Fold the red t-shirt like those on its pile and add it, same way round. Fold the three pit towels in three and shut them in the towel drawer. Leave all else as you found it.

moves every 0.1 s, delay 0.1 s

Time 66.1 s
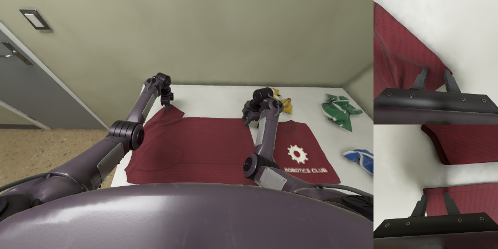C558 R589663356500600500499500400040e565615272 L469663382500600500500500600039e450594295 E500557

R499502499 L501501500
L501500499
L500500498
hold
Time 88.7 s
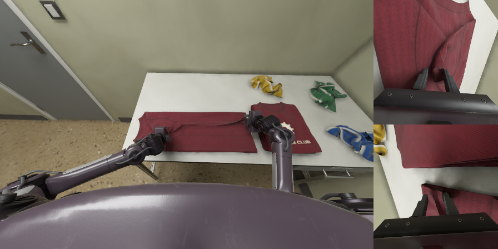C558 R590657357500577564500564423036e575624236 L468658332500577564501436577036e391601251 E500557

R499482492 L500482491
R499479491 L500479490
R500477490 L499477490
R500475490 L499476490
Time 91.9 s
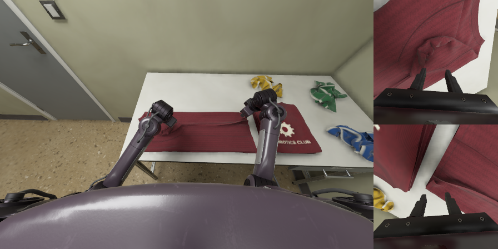C558 R585646360511592537419530449043e564623257 L472645344491592539420470552044e430623250 E500557

hold
Le511501500
R499499499500500500503 Le514501502
R499500500499504502500 L500501502499496498500
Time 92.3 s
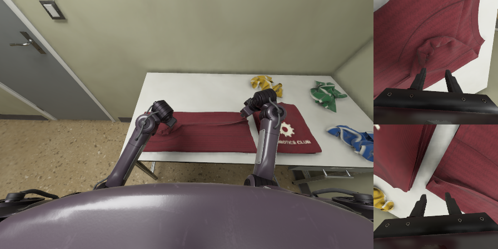C558 R585646360511592537419530449043e564623257 L472646344491591539420470552044e435624249 E500557

R498501502498509505500 L501502507497491495503
R497502505497512506500 L502502510496487494500
R496503505496514507504 L503503510496486493500
R496502504496514507500 L503503510497486493500
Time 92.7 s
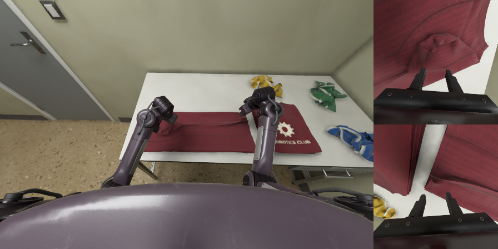C558 R584647362508595530409520463047e563621261 L473647348492594533410480538047e441624253 E500557

R496502504496514506500 L502502509497487494500
R497501503497510504500 L501501506498491495500
R498500501499504502500 L501500502499496498500
hold
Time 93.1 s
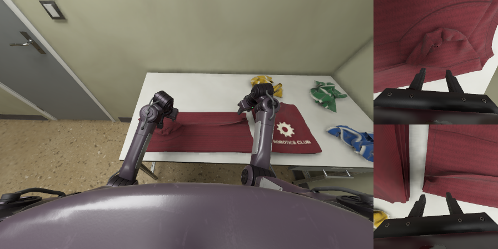C558 R583648363506597525404512475047e562620265 L474648351495596528404487526047e444623256 E500557

Re503501497 L499499499500500500500
R499499499500502500500 L499499500500498499500
R498501501499507503500 L501501504499493497500
R497501504497510505500 L502502508497490495500
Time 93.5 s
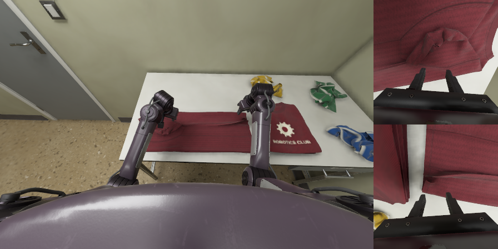C558 R583648364505597524403510480047e563620265 L474648352495596527403489521047e445623257 E500557

R498501503498507503500 L501501506498493496500
hold
hold
Re505498504
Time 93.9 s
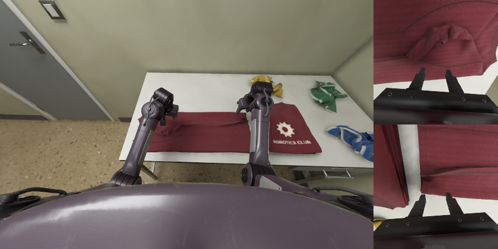C558 R582649364504597522401507486047e563619266 L474649353497597525401493515047e447622258 E500557

R498500500499503502500 L500500502499497498500
R497501503497509504500 L502502507497491496500
R497507505497511504500 L503507509497489495500
R497514504498508504500 L502514507498492496500
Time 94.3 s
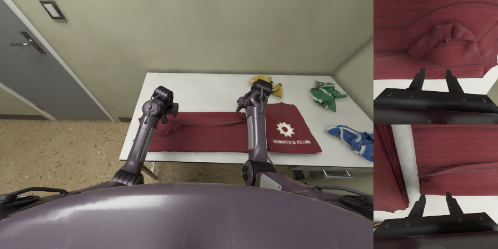C558 R582650366501598519400502497047e563617270 L475650356499598522400498505047e449621261 E500557

R498521502499505502500 L500520505499496498500
R499525502 L499525503500498499500
R499521501500500500500 L499521501
R499509500
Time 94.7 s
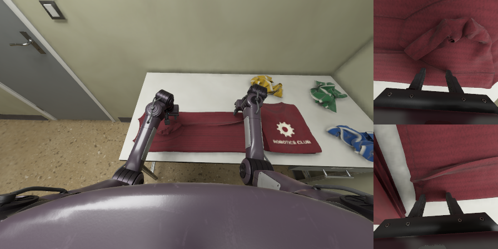C558 R581661367500598517400500501047e561617270 L475660358500598521400500500047e448621261 E500557

hold
L500499499
R499499499
hold
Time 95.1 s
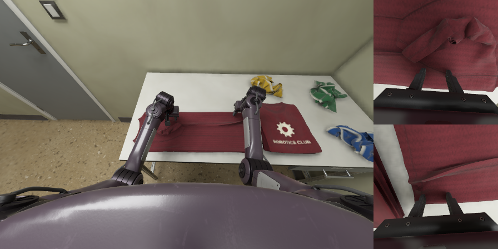C558 R581661367500598518400500501047e560617271 L475660358500598521400500500047e448621261 E500557

Re503500500
L499499499
hold
Re504499501
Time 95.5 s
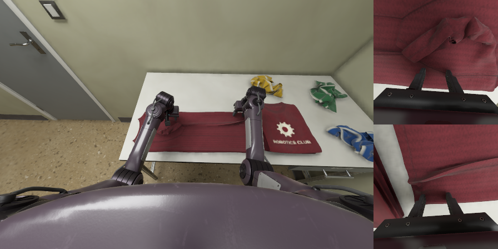C558 R581661367500598517400500501047e561617270 L475660358500598521400500500047e448621261 E500557

hold
Re506497504
hold
Re506496506
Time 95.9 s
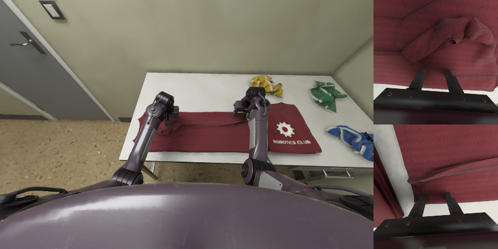C558 R581661367500598518400500500047e563617270 L475660358500598521400500500047e448621261 E500557

hold
Re509494509
Re511493510
Re511493510
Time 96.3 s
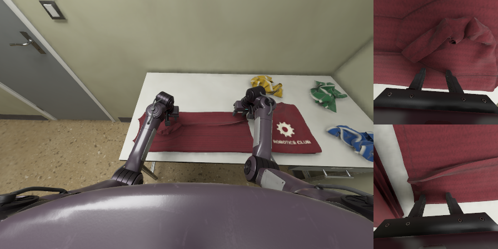C558 R581661367500598518400500501047e566615272 L475660358500598521400500500047e448621261 E500557

Re511492510
Re512491510
Re514490510
Re516489510
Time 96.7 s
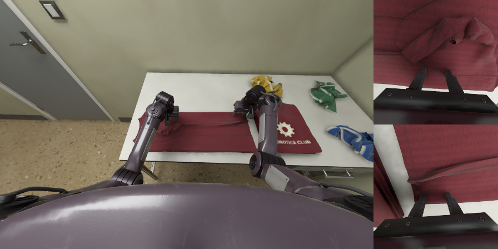C558 R581661367500598518400500501047e571612275 L475660358500598521400500500047e448621261 E500557

Re518487510
Re520487509
Re521486509
Re521485508
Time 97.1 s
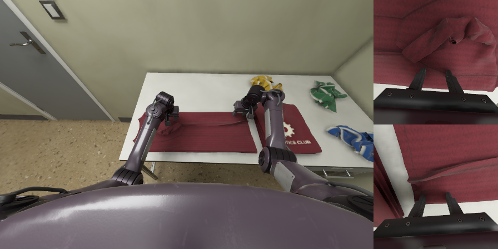C558 R581661367500598518400500500047e579607279 L475660358500598521400500500047e448621261 E500557

Re521484507
Re521484506
R499498496e516488503 L499499495
R499499492e509495499 L500499489
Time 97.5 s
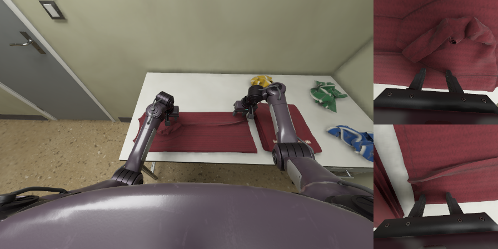C558 R581661367500598518400500501047e586603280 L475660358500598521400500500047e448621261 E500557

R499498490 L500500485
R499498489 L499500484
R497495493501500500500e514492498 L499499485
R497498492e531476500 L500500485
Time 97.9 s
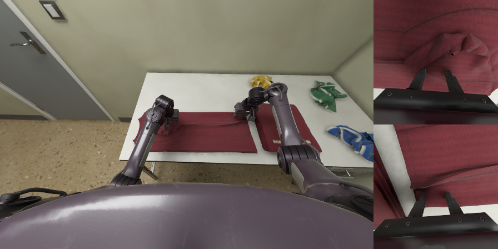C558 R581661363500598518400500501047e592601278 L475660351500598521400500500047e447623255 E500557

R501501487499500500500e530476499 L500500485
R502502485e517488496 L500500485
R499500488e509496496 L500500484
R498499490e507497496 L499500484
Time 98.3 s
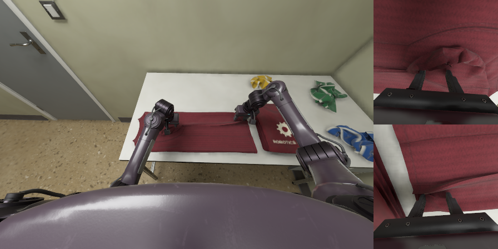C558 R581661358500598518400500501047e602595275 L476660345500598521400500500047e445625250 E500557

R499499490e506497496 L499500485
R499499489e506497495 L500500485
R499500489e506497495 L500500485
R499499490e506497496 L500500485
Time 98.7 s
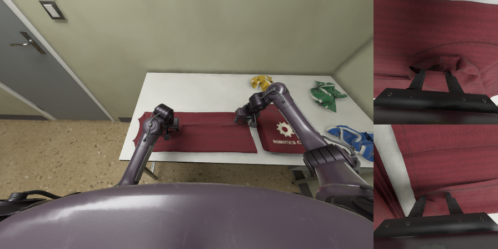C558 R581662354500598518400500501047e605594272 L476661338500598521400500501047e444625244 E500557

R499499490e506497496 L499500485
R499499489 L499500485
R499499489 L500500485
R499499490 L500500485
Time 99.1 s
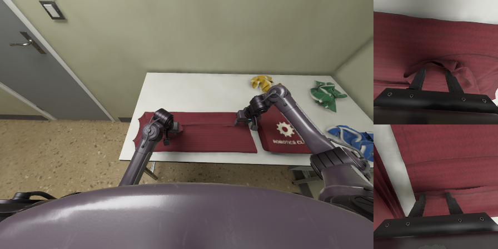C558 R581662350500598518400500501047e608593270 L476661332500598521400500500047e442626239 E500557

R499499490 L499500485
R499500489 L500500485
R499499490 L500500484
R499499490 L499499485
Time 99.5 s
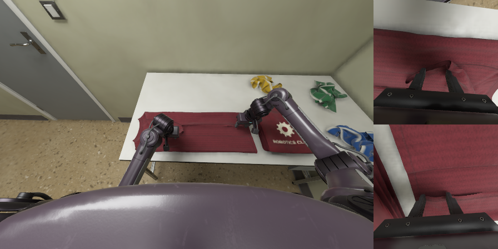C558 R581662346500598518400500501047e610593267 L477661327500598521400500500047e440626235 E500557

R499499489 L500500485
R499499489 L500500485
R499499490 L500500485
R499499490 L500499486
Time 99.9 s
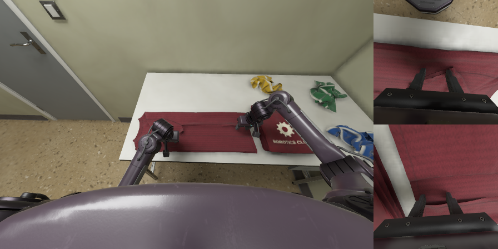C558 R581662342500598518400500500047e612593263 L477661320500598521400500500047e436626229 E500557

R499495491 L499496489
R499489493 L499490493
R500486494e506490501 L499488496
R500486494e509485502 L499487497e509501500
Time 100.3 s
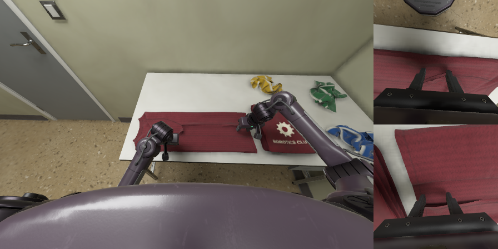C558 R581658339500598518400500501047e615591262 L477658316500598521400500500047e436625227 E500557

R499486493e509484503 L499487496
R499486493e508484503 L499487496
R499486493e508484502 L499487497
R499486494e507485502 L499487497
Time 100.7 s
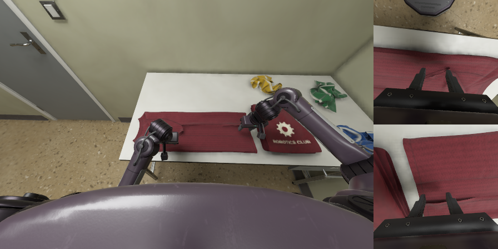C558 R581652336500598518400500501047e619583262 L477652315500598521400500501047e439626227 E500557

R499490495e504490502 L499491497
hold
hold
hold
hold
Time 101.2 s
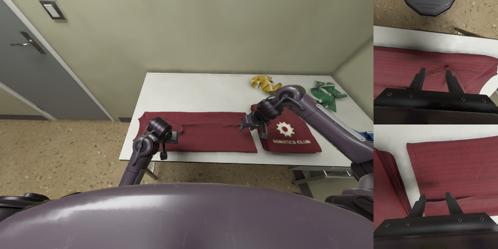C558 R581650335500598517400500501047e620580262 L477650315500598521400500500047e439626227 E500557

hold
R499498500 L499500500
hold
R498499500
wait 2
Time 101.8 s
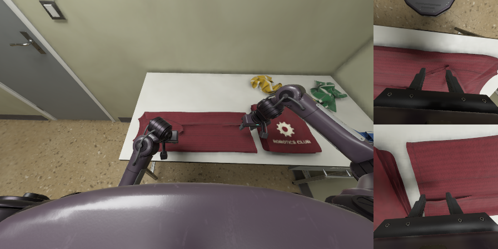C558 R580650336500598517400500501047e620580263 L477650315500598521400500500047e439626227 E500557

R500498499 L499498499
R500492499e499493501 L499493499e501493501
R499484499e499484501 L499485499e501484501
R499478499e499480501 L499479499e501479502
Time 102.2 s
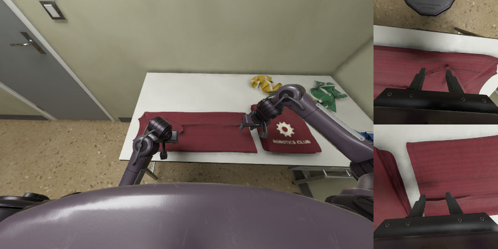C558 R581649336500598517400500501047e620579262 L477649315500598521400500500047e440625227 E500557

R499477498e499480501 L499477499e501479502
R499479498e499480501 L499479499e501480502
R499484499e499483501 L499485499e500482501
Le500491501
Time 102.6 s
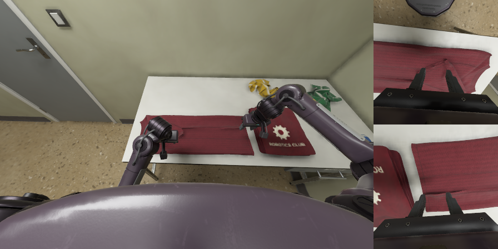C558 R581649336500598518400500501047e620579263 L477649315500598521400500500047e440625227 E500557

L499499499
hold
hold
hold
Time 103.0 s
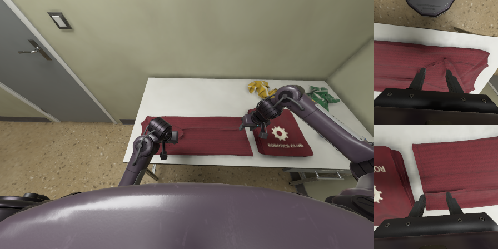C558 R581650335500598517400500501047e620580262 L477650315500598521400500500047e439626227 E500557

B500500499
B502497493
B505491480
B509484466
B512478453
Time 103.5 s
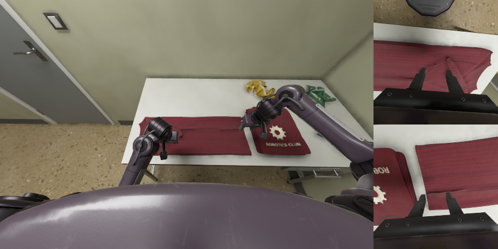C558 R581649336501598518400500501047e624580262 L478650315501598521400501501047e442626229 E500557

B514473443
B515469435
B516467430
B516466428
